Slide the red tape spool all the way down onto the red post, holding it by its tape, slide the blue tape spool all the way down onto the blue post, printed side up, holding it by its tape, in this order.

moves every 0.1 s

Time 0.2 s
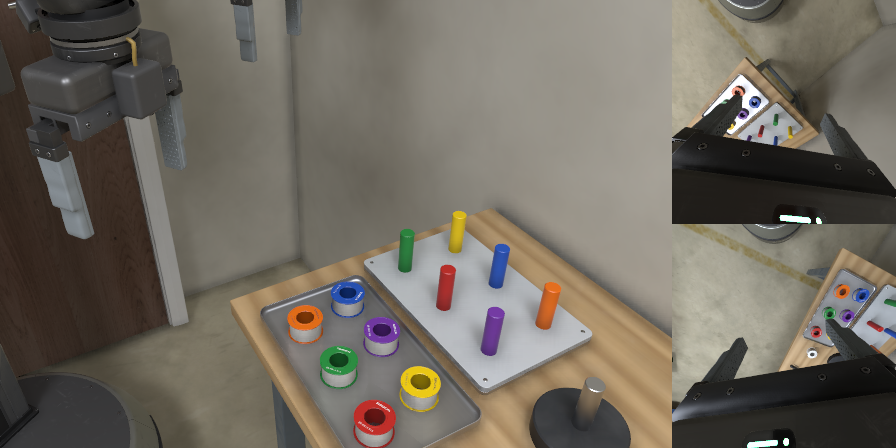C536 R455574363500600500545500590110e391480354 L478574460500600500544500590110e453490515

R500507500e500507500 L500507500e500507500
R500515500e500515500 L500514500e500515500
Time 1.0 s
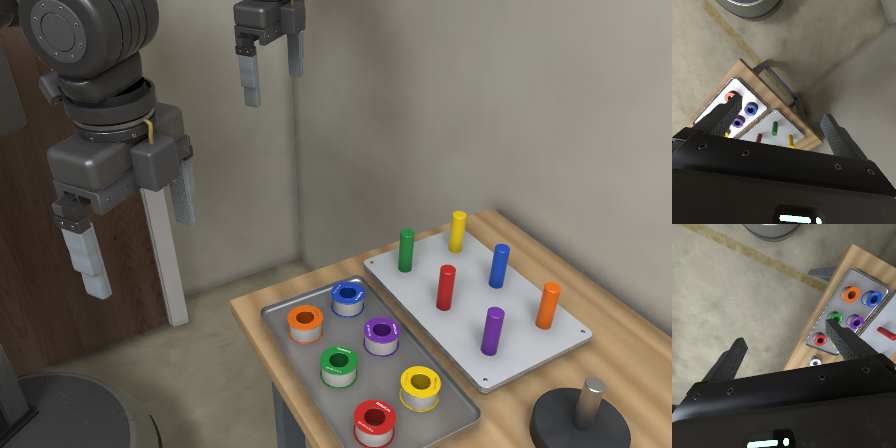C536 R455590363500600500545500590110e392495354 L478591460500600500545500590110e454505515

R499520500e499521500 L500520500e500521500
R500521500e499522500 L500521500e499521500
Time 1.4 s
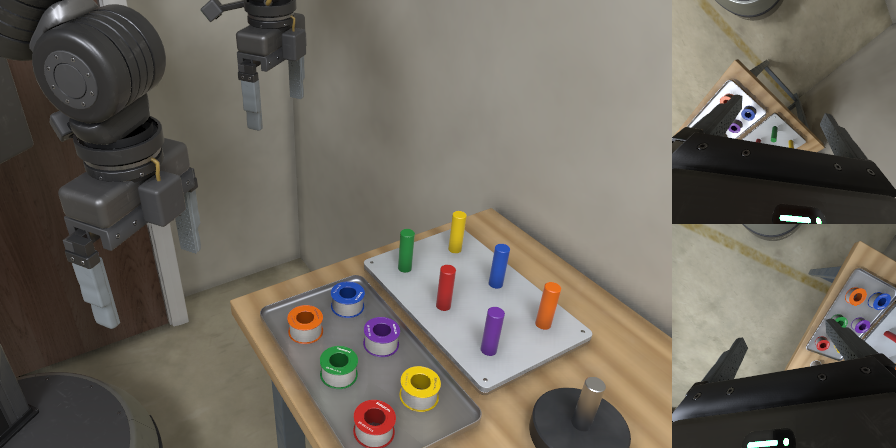C536 R455598363500600500545500590110e391504354 L478598460500600500544500590110e454514516

R499520500e500520500 L500520500e500521500
R500518500e499519501 L500517500e499519500
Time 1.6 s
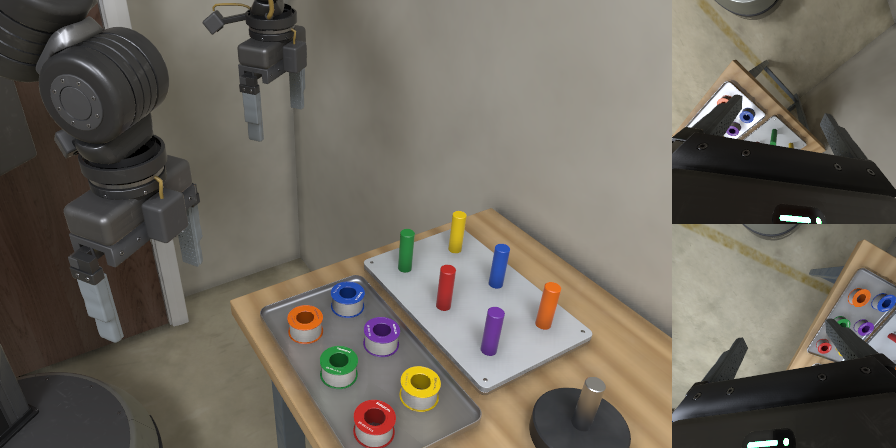C536 R455604364500600500545500590110e391508354 L478604460500600500544500590110e454519516

R500513500e498517501 L499513500e497516500
R500506500e498510501 Le498509500
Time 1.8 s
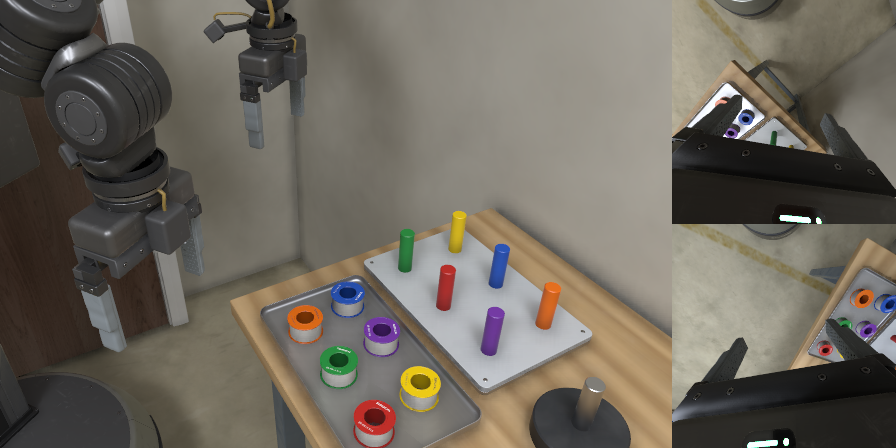C536 R455606363500600500545500590110e391512354 L478606460500600500544500590110e453522516

hold
L500500499
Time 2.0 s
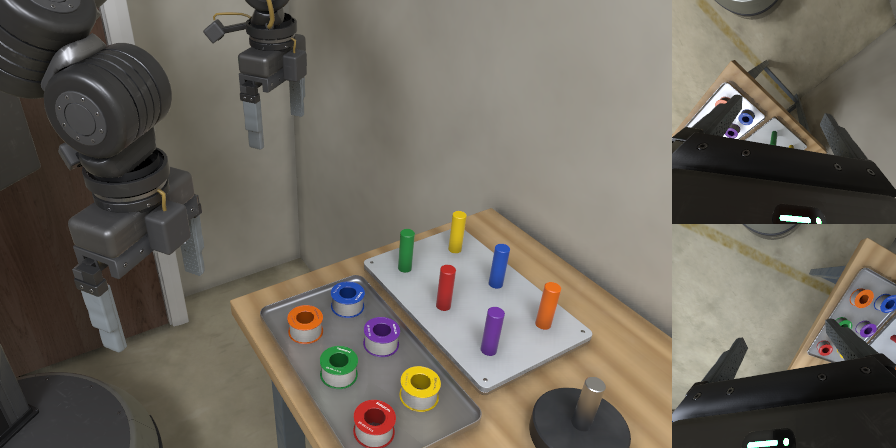C536 R455606363500600500545500590110e391512354 L478606460500600500544500590110e453523516

hold
L500501500
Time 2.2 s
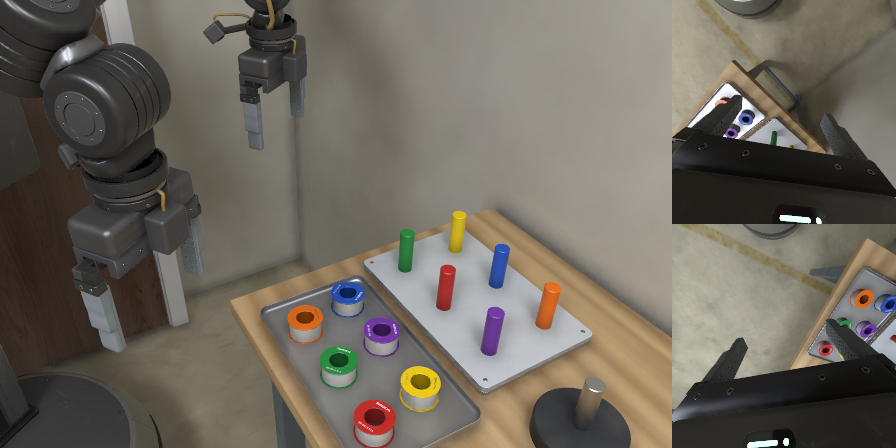C536 R455606363500600500545500590110e391512354 L478606460500600500544500590110e453523515

hold
L501502496499501499497
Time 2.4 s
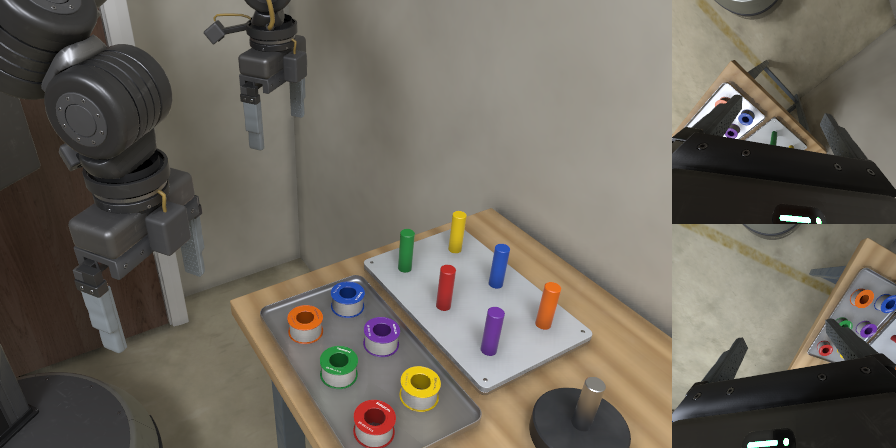C536 R455606363500600500545500590110e391512354 L478606460500600500545500590110e453523515

L504505488498503498500
L508511476496505497492
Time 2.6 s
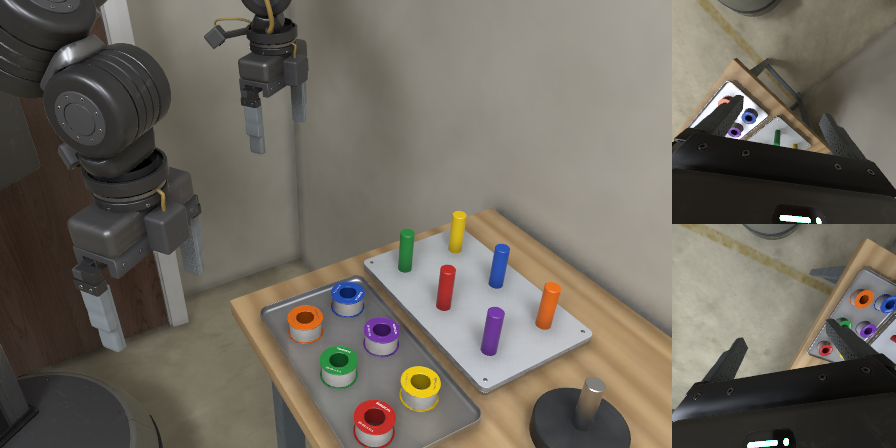C536 R455606364500600500545500590110e391512354 L479607457502600498547501588102e454524515

L513516463494507495500
L517520454493509493493e519519478
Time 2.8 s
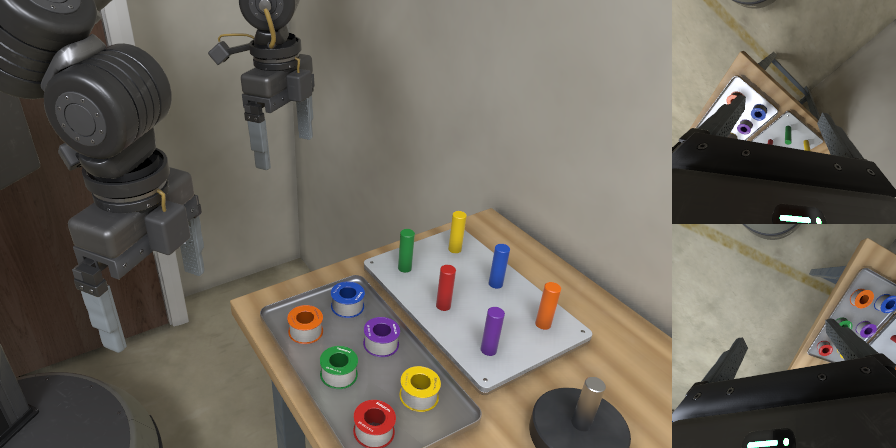C536 R455606364500600500545500590110e391512354 L482611448505600493552503585096e457525511

L519522449492511491500
L519523447491511491494
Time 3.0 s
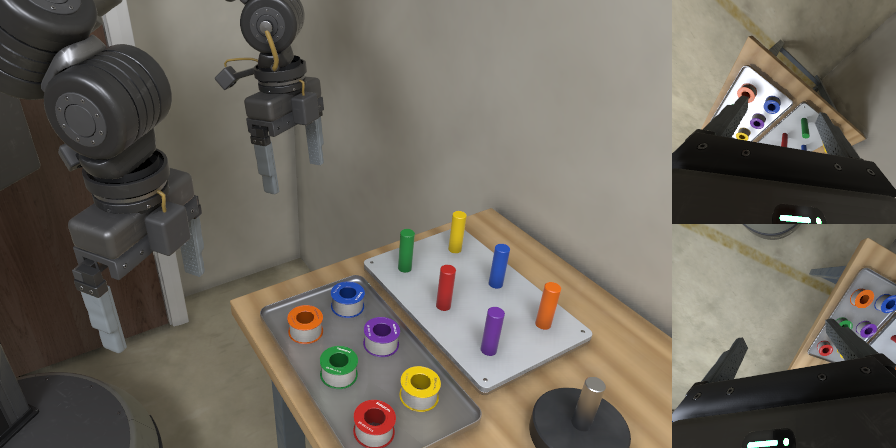C536 R455606363500600500545500590110e391512354 L486616438510599487559504581089e461530505

L519522446490511491500
L519522446490511491494
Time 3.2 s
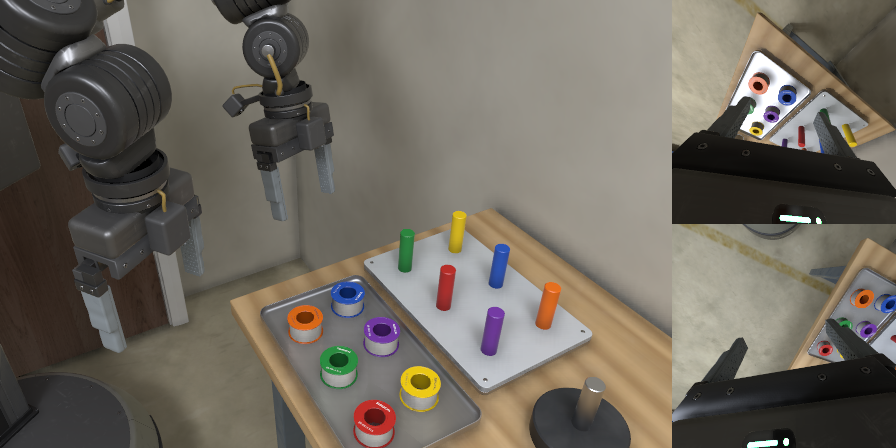C536 R455606364500600500545500590110e391512354 L490621427515597480565506576083e464534499

L519522447491511491500e512519471
L519522446491511491494e511520470
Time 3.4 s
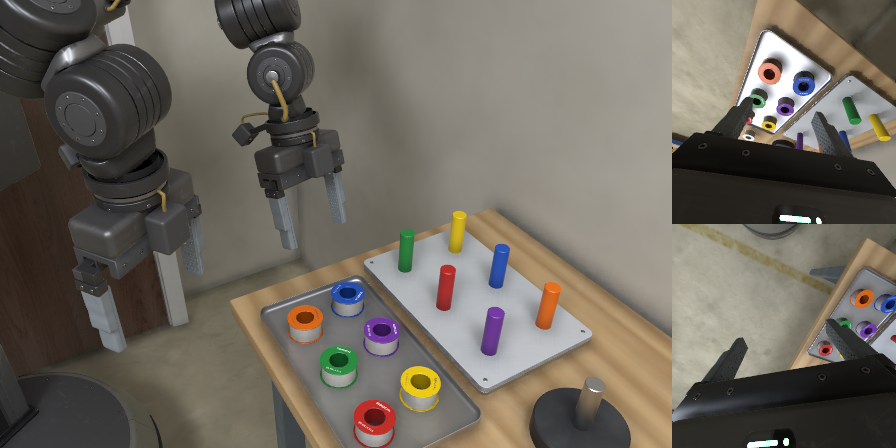C536 R455606364500600500545500590110e391512354 L494625416519594473571506570077e467538493

L519521446491511491500e510522471
L519522446490512491493e510526471
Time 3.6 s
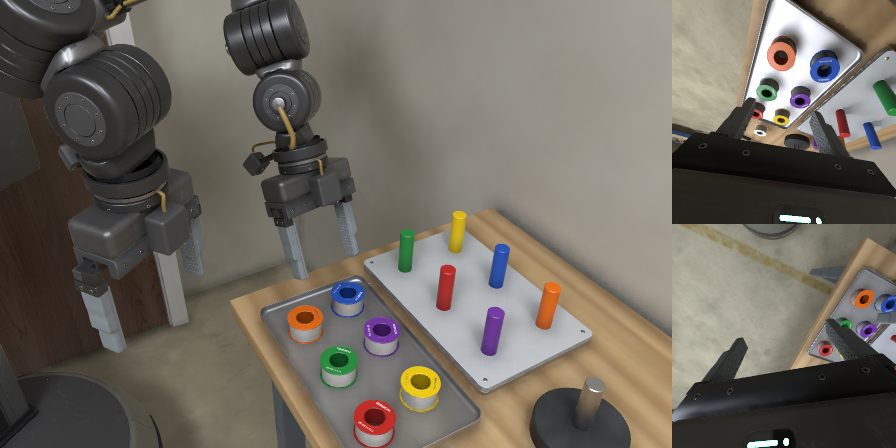C536 R455606363500600500545500590110e391512354 L498630404522591466577506563071e469542486

L519522446490512491500
L519521447491511491494
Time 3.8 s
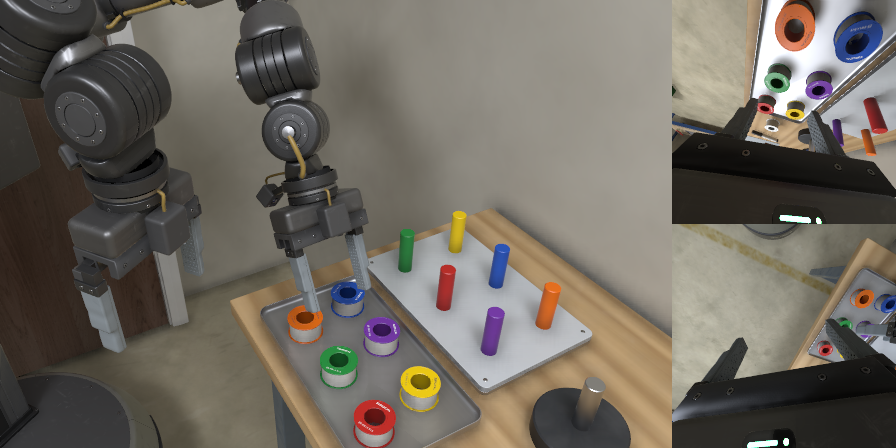C536 R455606363500600500545500590110e391512354 L501633396523589460581505558070e471548480

L518521447491511491500
L517521448491511492495
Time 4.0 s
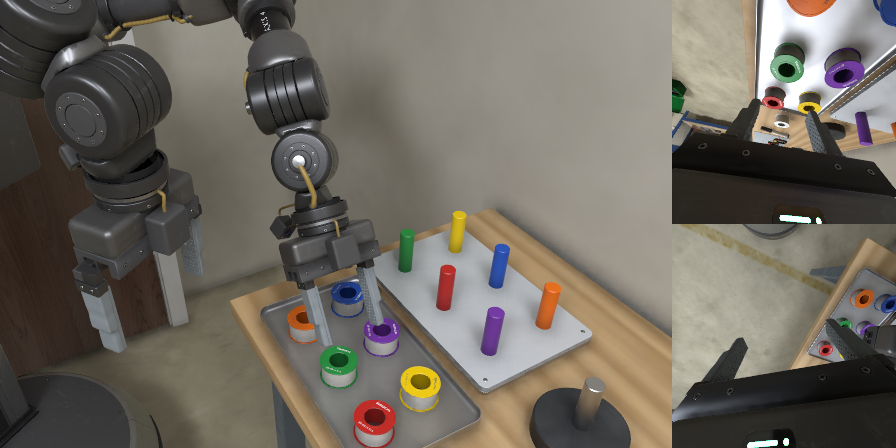C536 R455606363500600500545500590110e391512354 L505639382525584451587503549059e472554473

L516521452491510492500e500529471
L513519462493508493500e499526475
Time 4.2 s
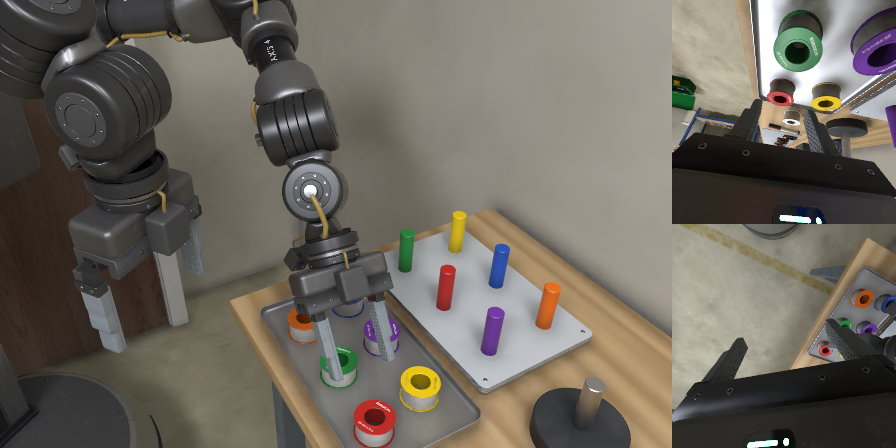C536 R455606363500600500545500590110e391512354 L508644373525579445590502543059e472561467

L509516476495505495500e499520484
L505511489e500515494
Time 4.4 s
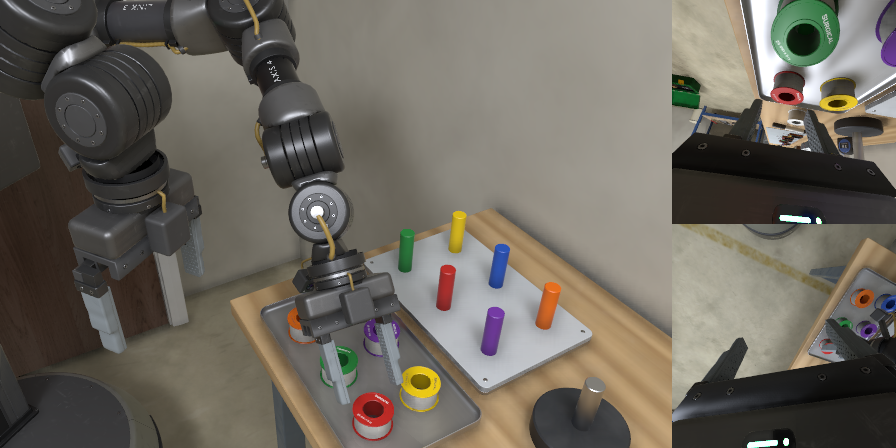C536 R455606363500600500545500590110e391512354 L510647369525577442591500540059e472565463

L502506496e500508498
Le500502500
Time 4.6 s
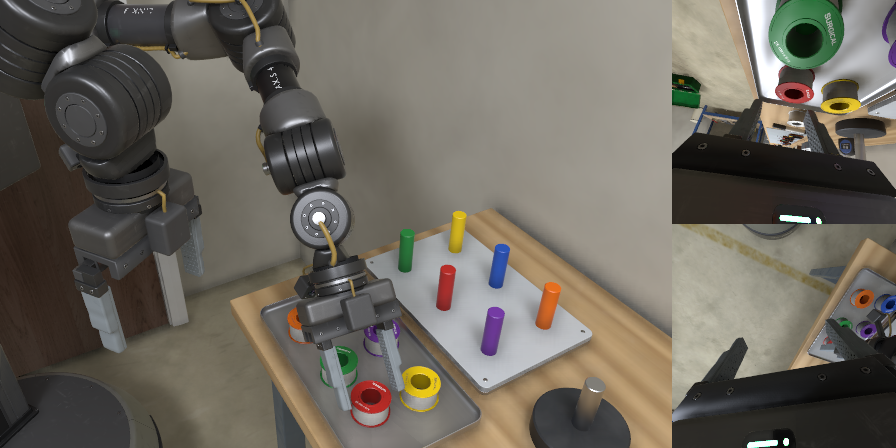C536 R455606364500600500545500590110e391512354 L510648368526577441591500540059e472567462

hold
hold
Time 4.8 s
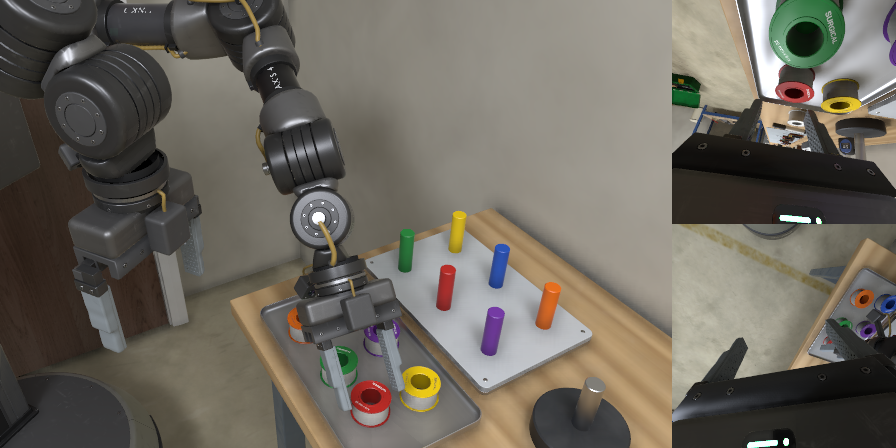C536 R455606363500600500545500590110e391512354 L510648368526577441591500540059e472567462

hold
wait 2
L499499502501498500500
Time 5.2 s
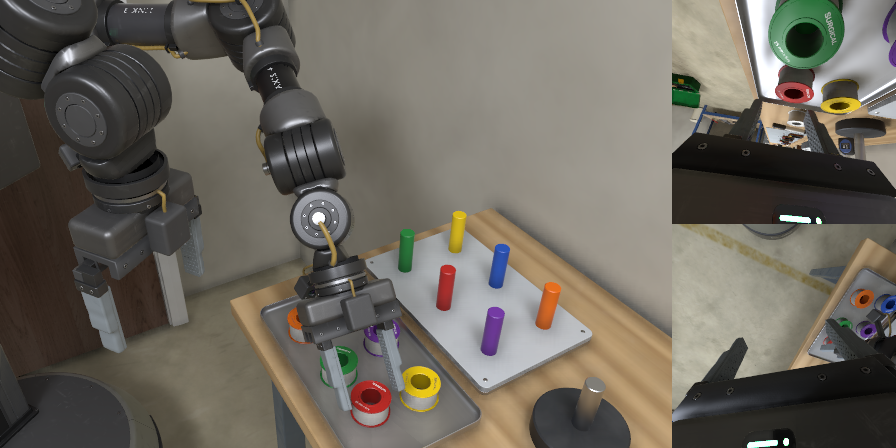C536 R455606363500600500545500590110e391512354 L510648368526577441591500540059e472567462

L498498505503495501500
L497496509504491503500
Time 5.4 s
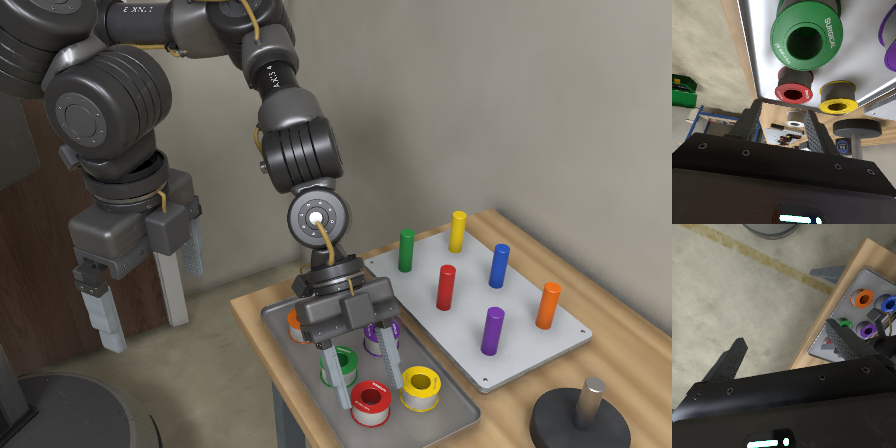C536 R455606363500600500545500590110e391512354 L510648369527578443591500542059e472566462

L497495511506488504500
L497497512507487504500
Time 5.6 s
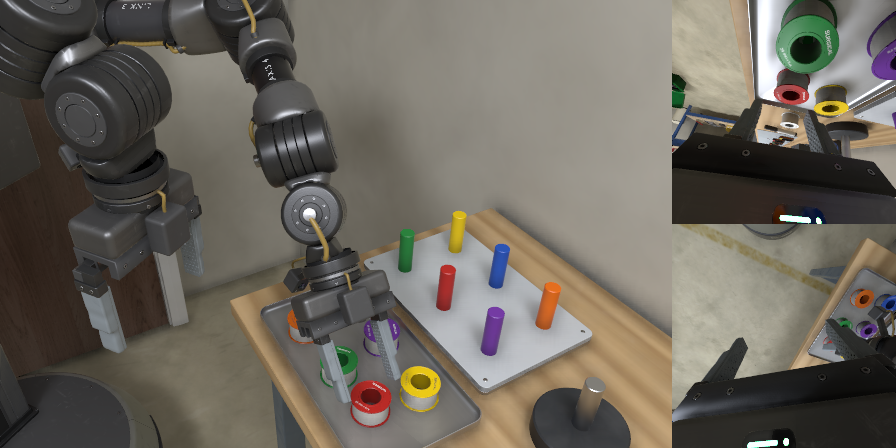C536 R455606363500600500545500590110e391512354 L509646372530581449586501551059e471564461

L497499511507488504500
L498502508505492503500
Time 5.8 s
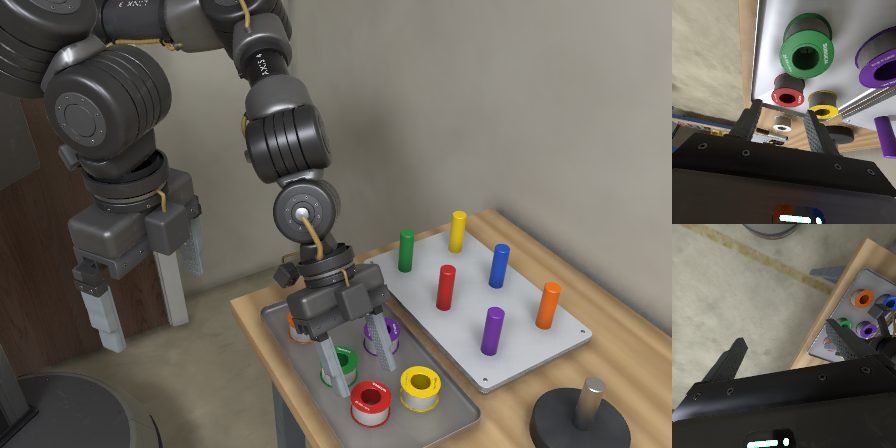C536 R455606363500600500545500590110e391512354 L509646374531584456581500558059e470563459

L499504505503495502500
hold
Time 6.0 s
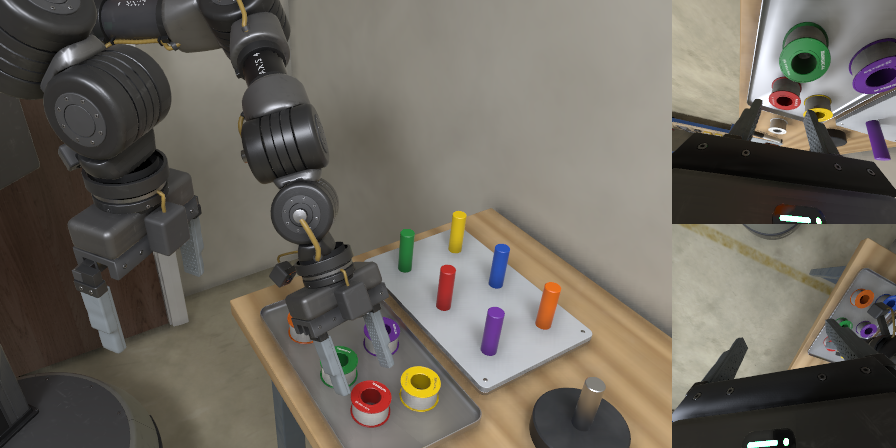C536 R455606363500600500545500590110e391512354 L508647375532586459579500562059e470563458

hold
L499500500
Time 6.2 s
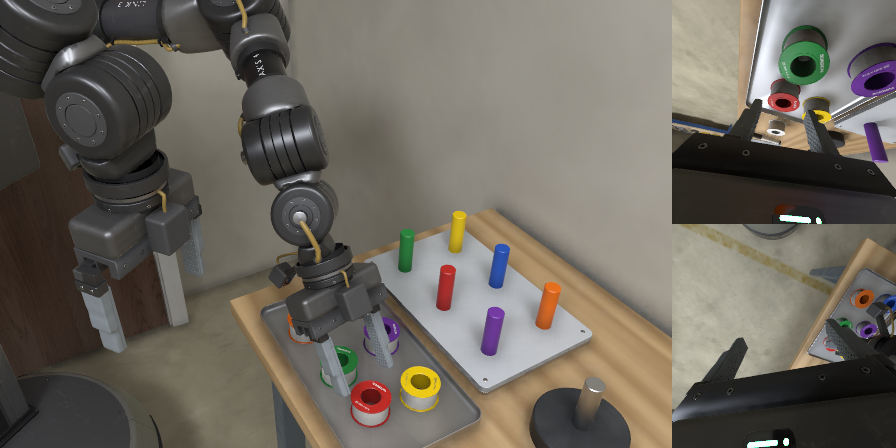C536 R455606364500600500545500590110e391512354 L508647375532586460578500562059e470563458

hold
hold
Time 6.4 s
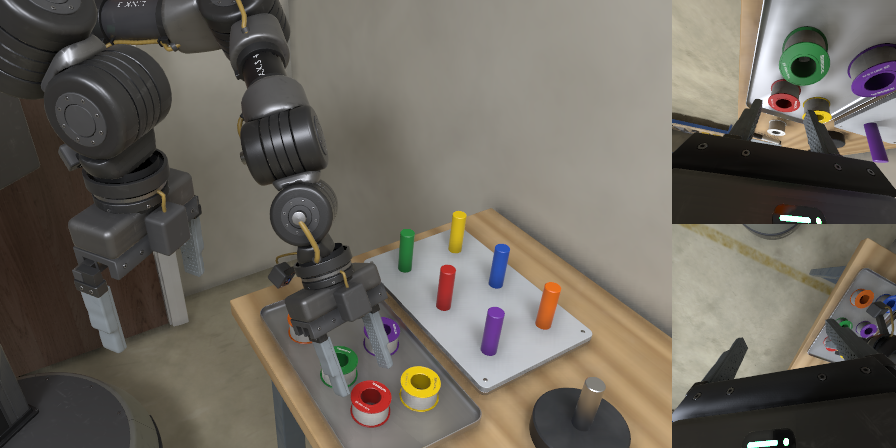C536 R455606363500600500545500590110e391512354 L508647375532586460579500562059e470563458

L500500500500499500500
hold
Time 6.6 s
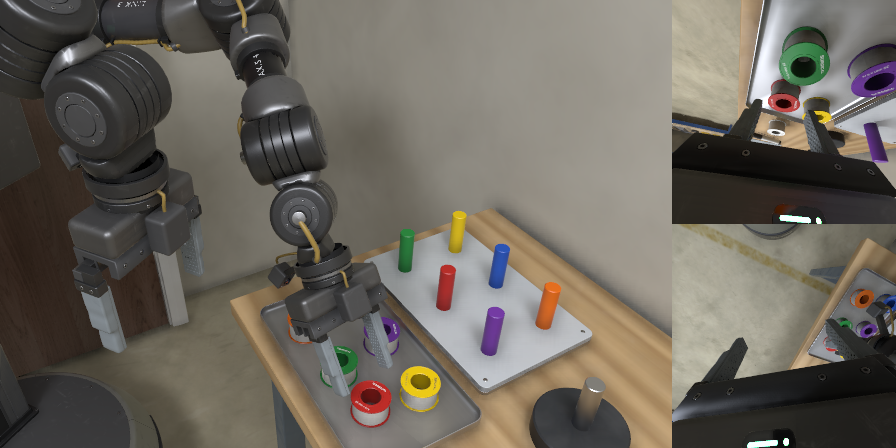C536 R455606363500600500545500590110e391512354 L508647375532586460578500562059e470563458

hold
hold
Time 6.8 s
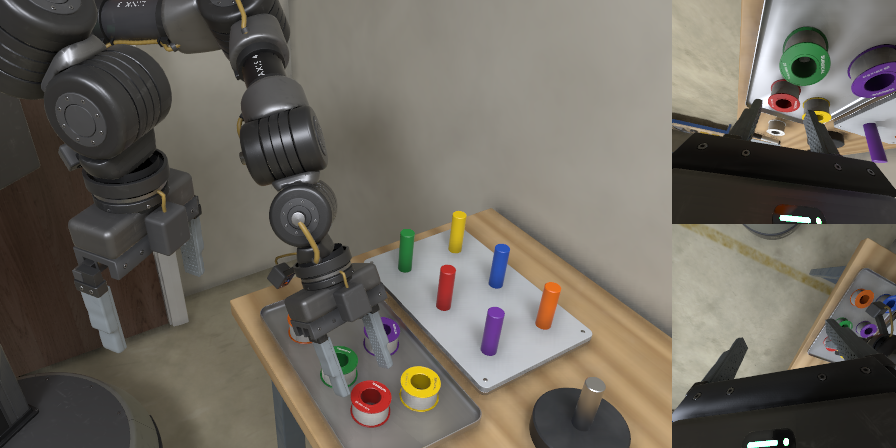C536 R455606363500600500545500590110e391512354 L508647375532586460578500563059e470563458

L500506500e499500498
L500512500
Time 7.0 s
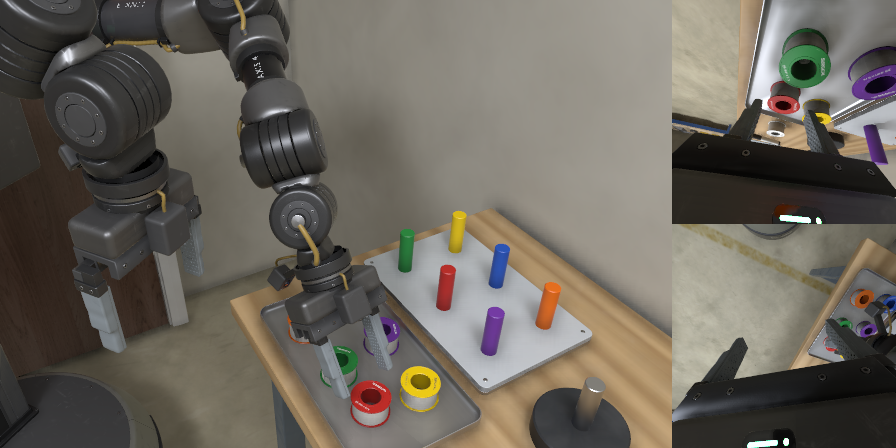C536 R455606364500600500545500590110e391512354 L508649375532586460578500563059e470563457

L500517499
L500518500
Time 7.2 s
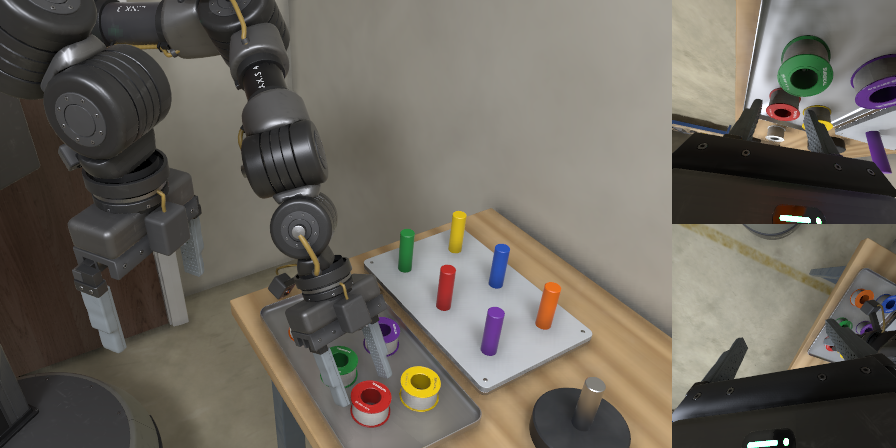C536 R455606363500600500545500590110e391512354 L508652375532586460578500563059e470565457

L500516500
L501512500
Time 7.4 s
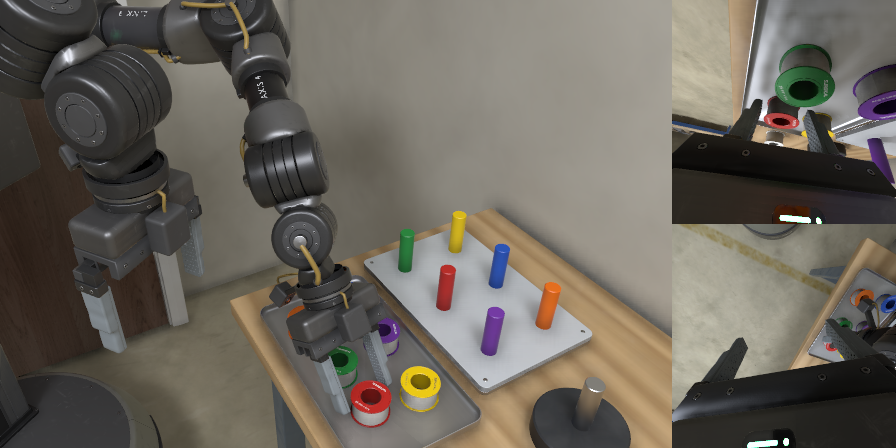C536 R455606363500600500545500590110e391512354 L508655375532586460578500563059e470567456

L500508500
hold
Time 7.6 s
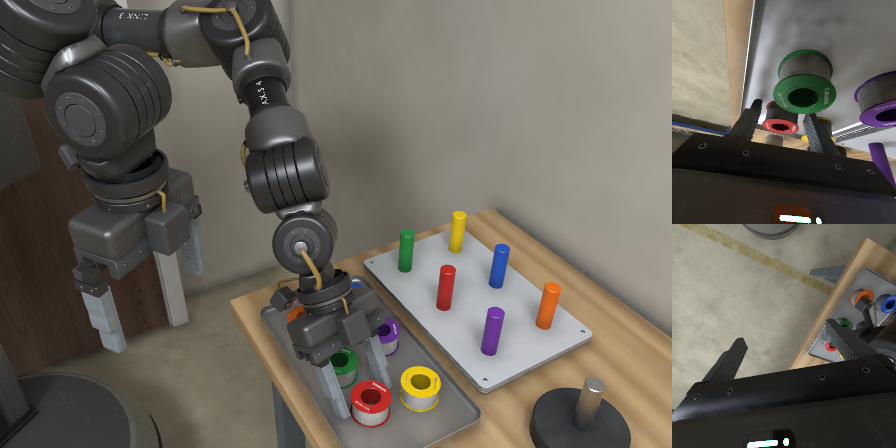C536 R455606363500600500545500590110e391512354 L508657375532586460578500563059e470569456

hold
L500500500500500500497
hold
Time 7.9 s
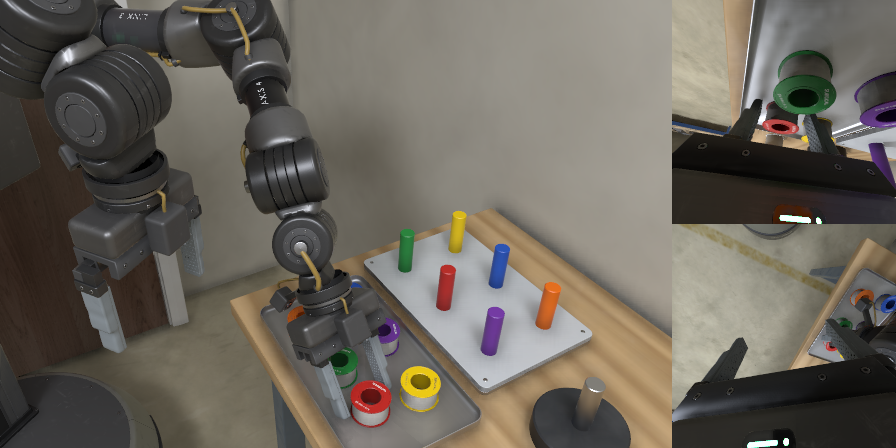C536 R455606363500600500545500590110e391512354 L508657375532586460578500563059e470569456

hold
L500499500500500500497
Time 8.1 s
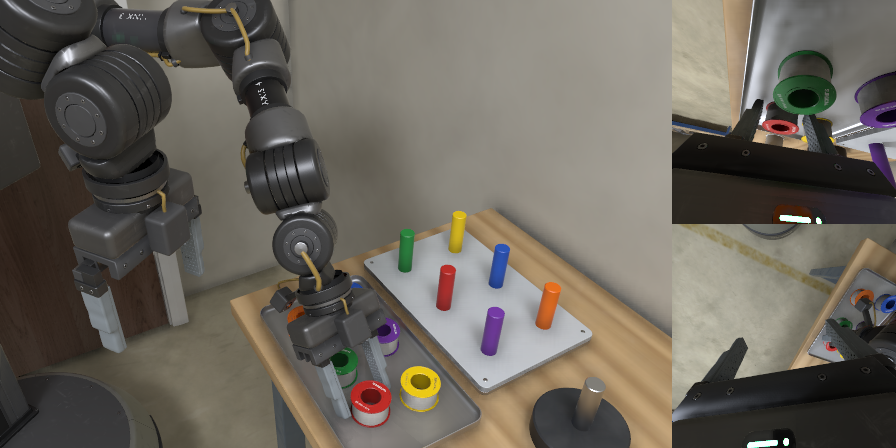C536 R455606363500600500545500590110e391512354 L508657375532586460578500563056e470569456

hold
L500499500500500500497
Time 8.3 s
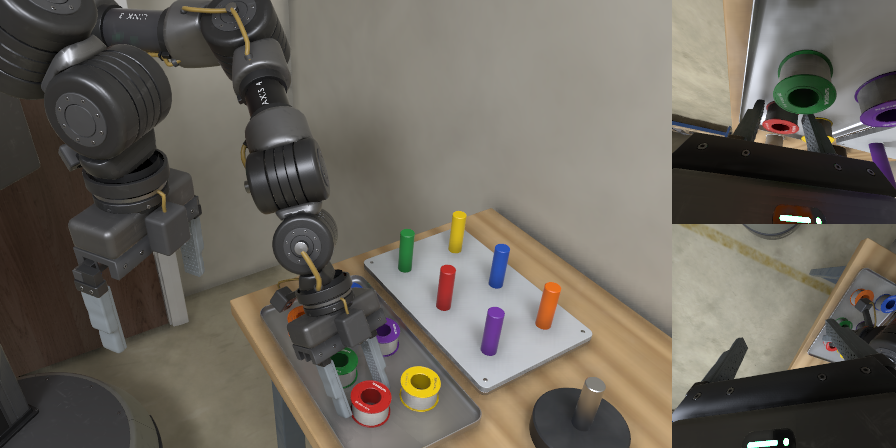C536 R455606363500600500545500590110e391512354 L508657375532586460578500563053e470569456

hold
L500500500500500500497
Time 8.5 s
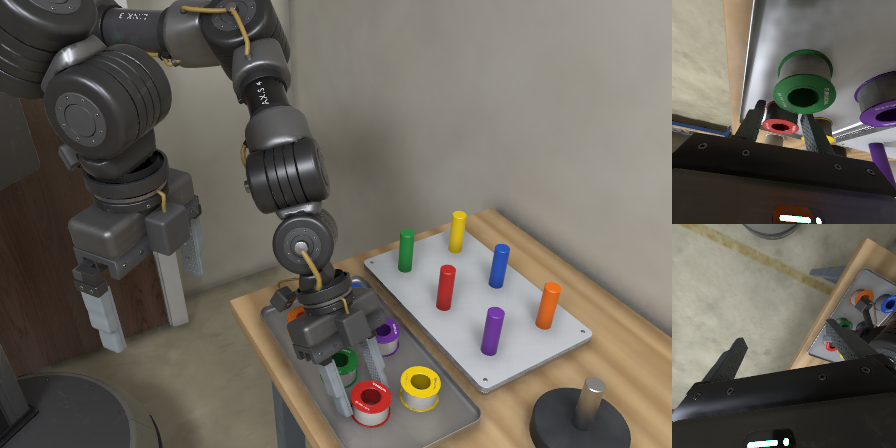C536 R455606363500600500545500590110e391512354 L508657375532586460578500563050e470569456

hold
L500500500500500500497
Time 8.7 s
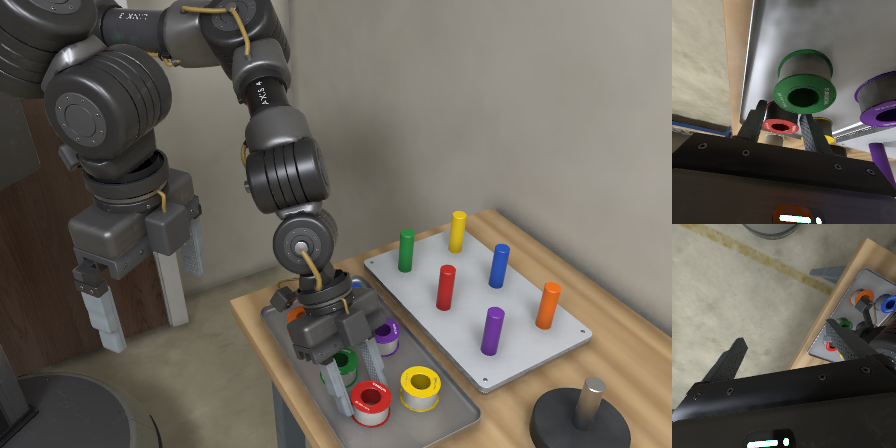C536 R455606363500600500545500590110e391512354 L508657375532586460578500563047e470569456

hold
L499500500500500500497
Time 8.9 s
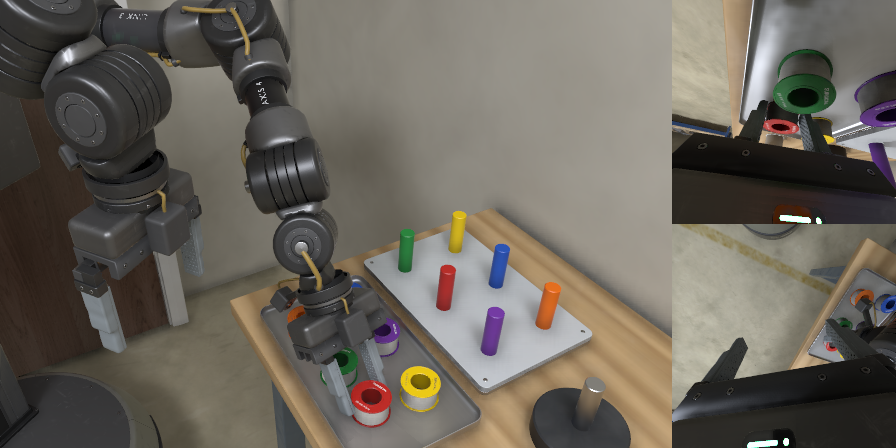C536 R455606363500600500545500590110e391512354 L509657375532586460578500563044e470569456

hold
hold
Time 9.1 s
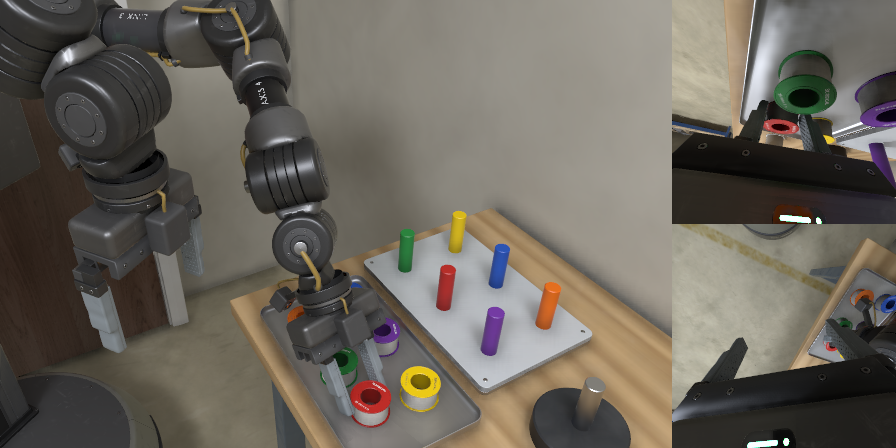C536 R455606363500600500545500590110e391512354 L508657375532586460578500563044e470569456

hold
hold
L500491501
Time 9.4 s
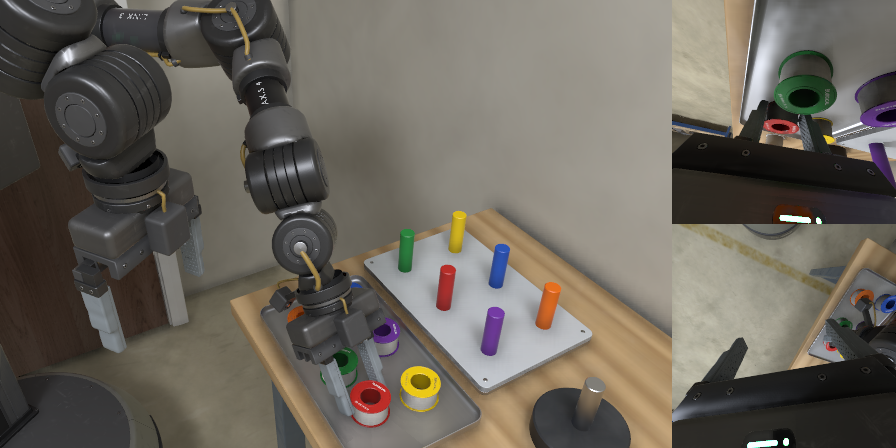C536 R455606363500600500545500590110e391512354 L508657375532586460578500563044e470569456

L501479502
L505466507e500475510
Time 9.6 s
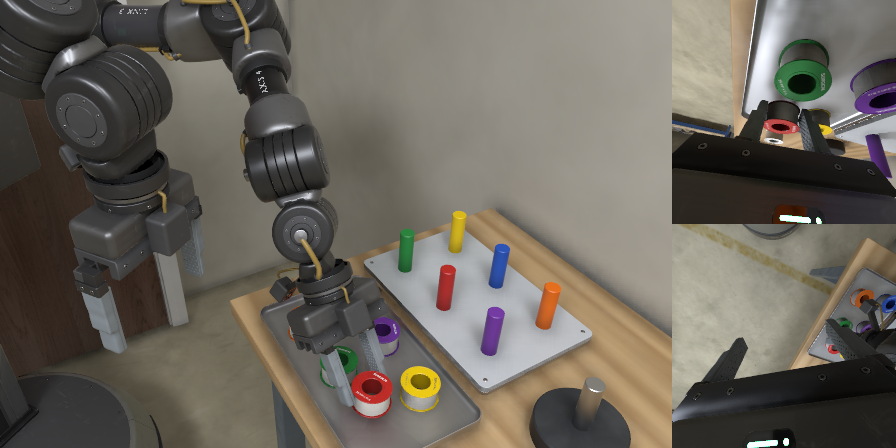C536 R455606363500600500545500590110e391512354 L509652376532586460578500563044e470566457

L510460515e501472517
L519464528e503475527
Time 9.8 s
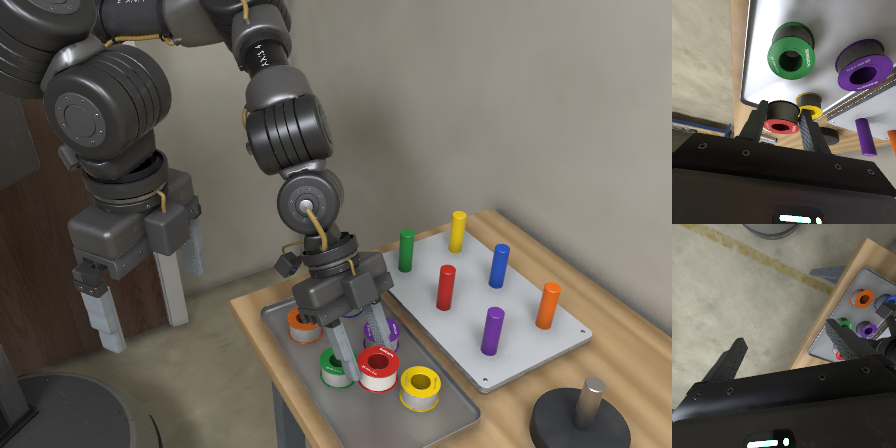C536 R455606363500600500545500590110e391512354 L511643379532586460578500563044e470561460

L527473539e504481535
L530483545
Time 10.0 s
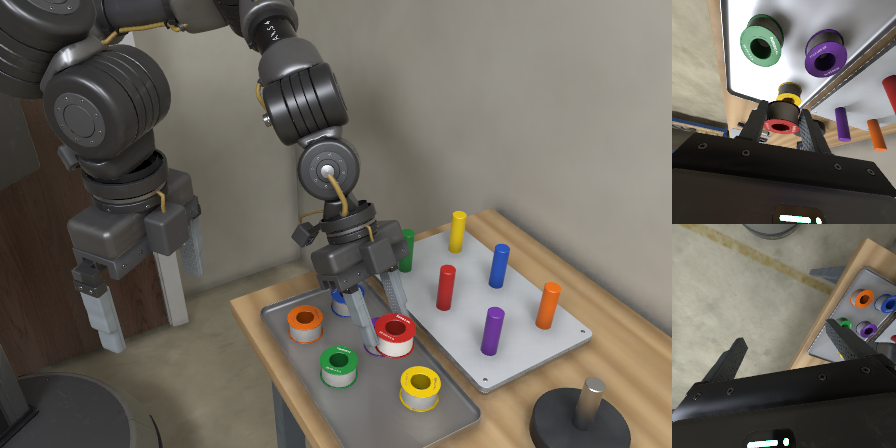C536 R455606363500600500545500590110e391512354 L517638388532586460578500563044e471556467

L531486547
L532487548
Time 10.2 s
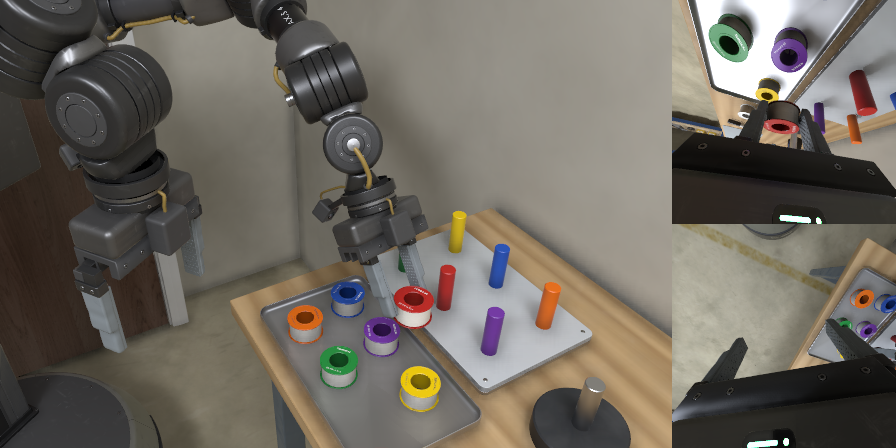C536 R455606363500600500545500590110e391512354 L524635398532586460578500563044e472555475

L532487546e501494531
L529489543
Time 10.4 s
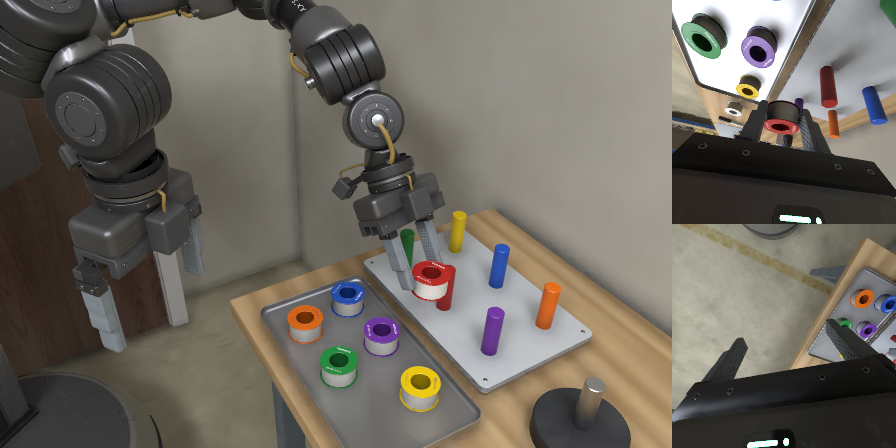C536 R455606364500600500545500590110e391512354 L531633408532586460578500563044e473554482

L527489540e501502524
L520494529e501506518
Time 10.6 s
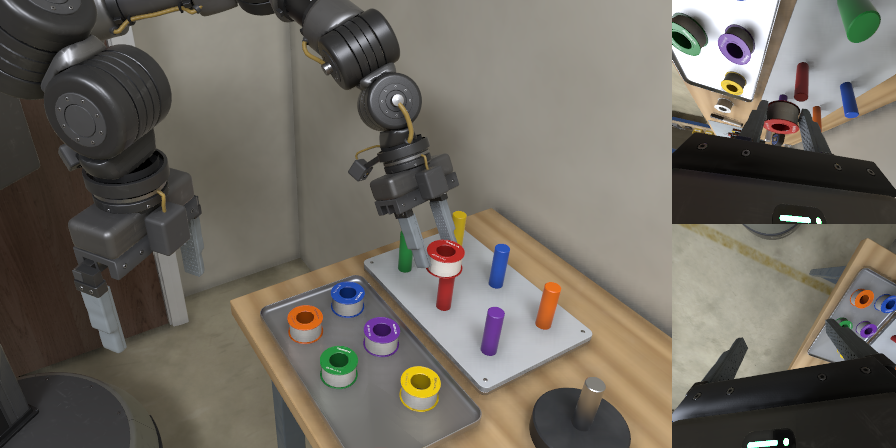C536 R455606363500600500545500590110e391512354 L536631415532586460578500563044e473554487

L513498519
L505500508
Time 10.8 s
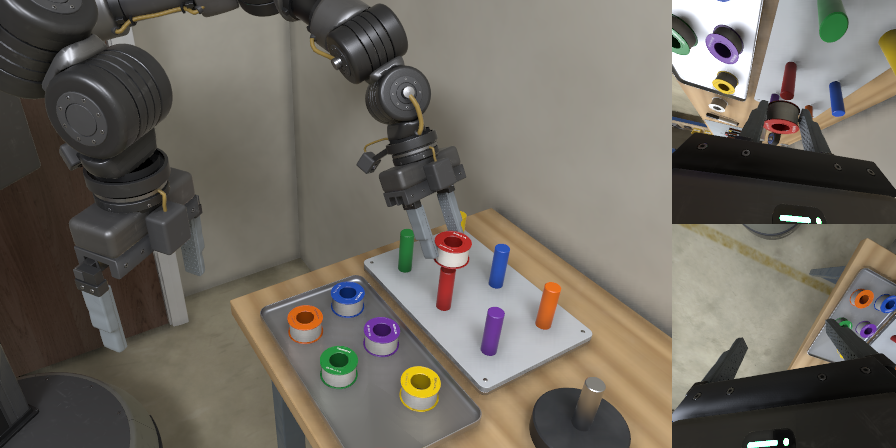C536 R455606364500600500545500590110e391512354 L538631419532586460578501562044e473555490

L502500503
hold
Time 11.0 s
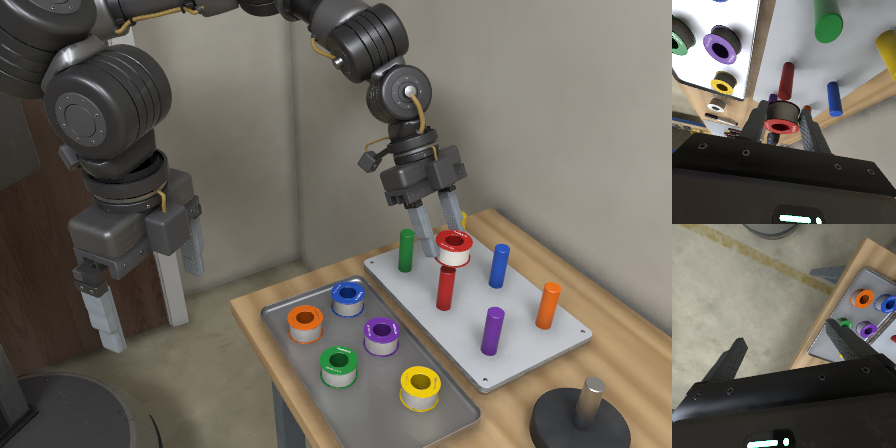C536 R455606363500600500545500590110e391512354 L538631419532586460578500563044e473555490

hold
hold
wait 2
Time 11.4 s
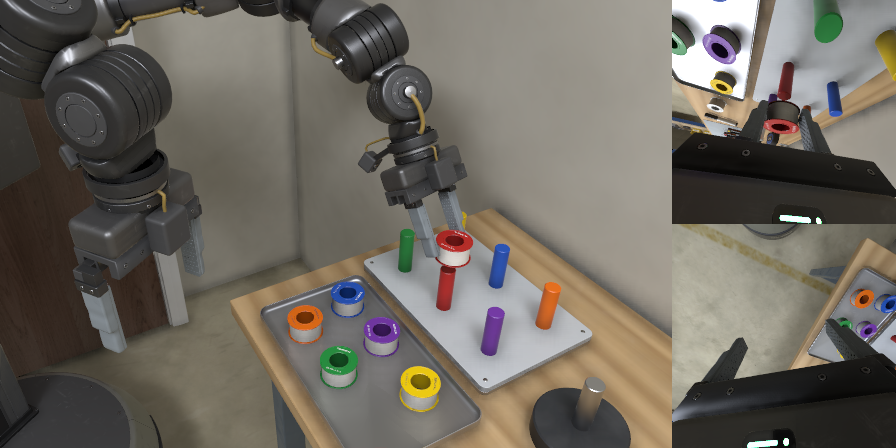C536 R455606364500600500545500590110e391512354 L538631419532586460578500563044e473555490

L498506500500500499500
L497512501
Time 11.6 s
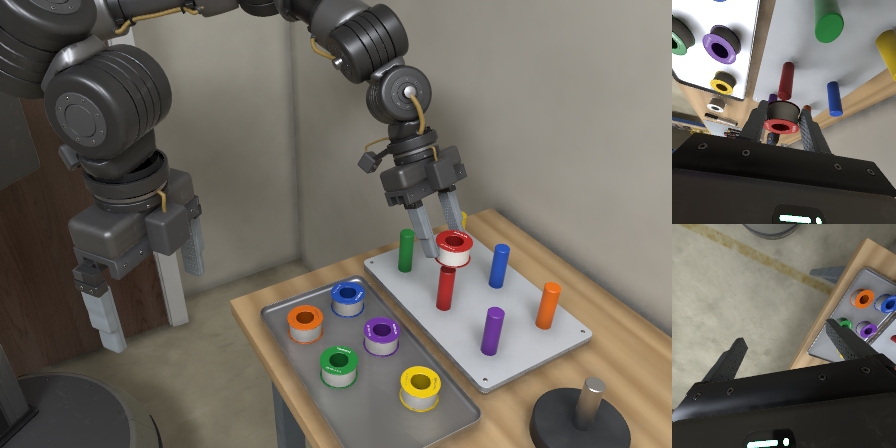C536 R455606363500600500545500590110e391512354 L538632419532586460578500563044e473556490

L498514502
L500511501
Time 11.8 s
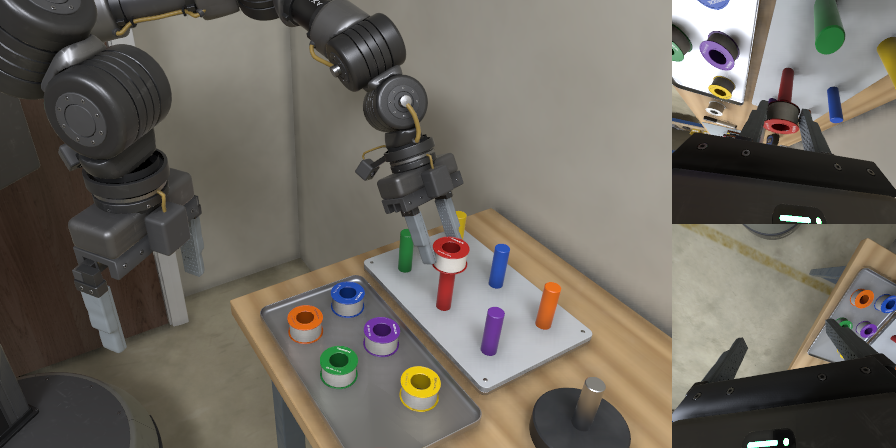C536 R455606363500600500545500590110e391512354 L538634419533586460578500563044e473558491

L499510500
L499510499
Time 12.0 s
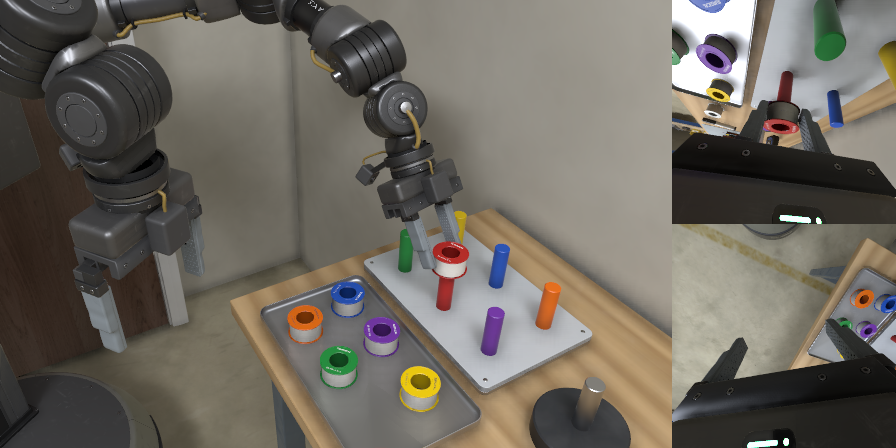C536 R455606364500600500545500590110e391512354 L538637419533586460578500563044e474559491

L500516500
L500521500
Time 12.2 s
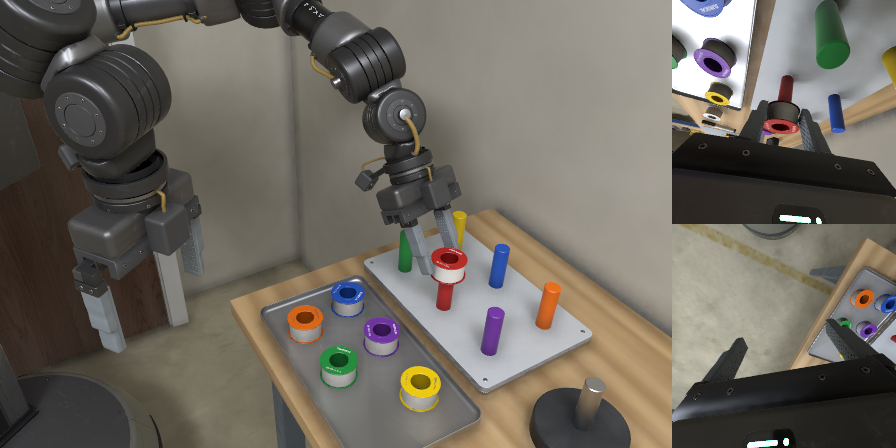C536 R455606363500600500545500590110e391512354 L537640419532586460578500563044e474561491

L500526500
L500527500
